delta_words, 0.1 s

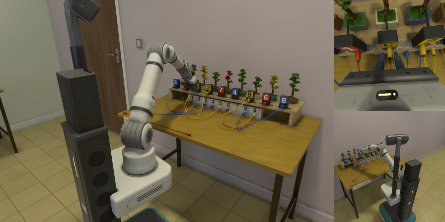R 173 443 1535, 39 81 43, 75 -1 -66, 26. Base. Camera 568, -1 36 93, 100 4 0

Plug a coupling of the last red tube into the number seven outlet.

R left 4 up 9 near 5 cw 1 B500500500
